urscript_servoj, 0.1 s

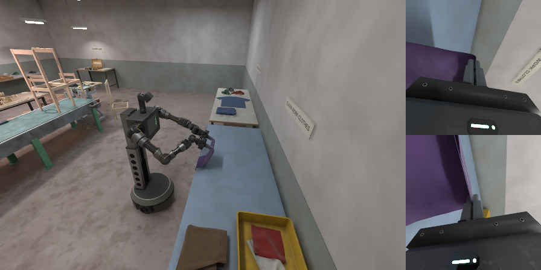R joints 55 16 -47 89 -4 -68 -38, 777 -133 246, 92 1 -38, 38 1 92, 2. L joints 65 10 -62 81 -11 -66 -17, 776 22 246, 92 -10 -38, 38 0 93, 2. Torso joints 725. Base. Camera 902 -1484 1180, -13 85 -50, 99 17 2
servoj([0.9525, 0.2825, -0.8135, 1.5553, -0.0758, -1.1900, -0.6571]) # right
rq_move(250) # right
servoj([1.1324, 0.1684, -1.0874, 1.4121, -0.1867, -1.1454, -0.2994]) # left
rq_move(249) # left
set_torso([0.725])
set_base([0.000, 0.000, 0.0000])

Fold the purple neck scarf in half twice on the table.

servoj([0.9679, 0.2632, -0.8286, 1.4575, -0.0668, -1.1223, -0.6584]) # right
rq_move(255) # right
servoj([1.1380, 0.1465, -1.0909, 1.3098, -0.1823, -1.0725, -0.3063]) # left
rq_move(255) # left
